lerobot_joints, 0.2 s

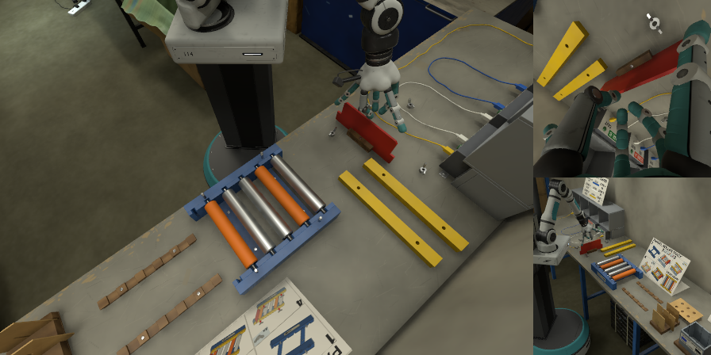R joints -73 28 120 -32 18 -31, 254 486 146, 24 22 -94, -68 73 0, 19, tips 0 -17 147, 110 -35 132, 11 14 146, -10 14 147, -112 -36 130. Torso joints 744. Camera 759 256 721, -43 -10 -90, -9 99 -7
{"j1.pos": -72.7, "j2.pos": 27.7, "j3.pos": 119.9, "j4.pos": -31.7, "j5.pos": 18.1, "j6.pos": -31.0, "grip.pos": 12, "thumb_x.pos": 0.0, "thumb_y.pos": -17.1, "thumb_z.pos": 146.7, "index_x.pos": 109.7, "index_y.pos": -35.3, "index_z.pos": 132.1, "middle_x.pos": 10.8, "middle_y.pos": 14.2, "middle_z.pos": 146.3, "ring_x.pos": -10.4, "ring_y.pos": 14.3, "ring_z.pos": 146.8, "little_x.pos": -111.6, "little_y.pos": -36.2, "little_z.pos": 130.4, "t1.pos": 744.0}

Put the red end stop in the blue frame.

{"j1.pos": -72.8, "j2.pos": 29.5, "j3.pos": 119.7, "j4.pos": -34.4, "j5.pos": 16.8, "j6.pos": -28.1, "grip.pos": 12, "thumb_x.pos": 0.0, "thumb_y.pos": -17.3, "thumb_z.pos": 146.8, "index_x.pos": 113.5, "index_y.pos": -36.6, "index_z.pos": 127.9, "middle_x.pos": 10.7, "middle_y.pos": 14.3, "middle_z.pos": 146.6, "ring_x.pos": -10.6, "ring_y.pos": 15.0, "ring_z.pos": 146.9, "little_x.pos": -113.8, "little_y.pos": -36.9, "little_z.pos": 128.2, "t1.pos": 743.9}
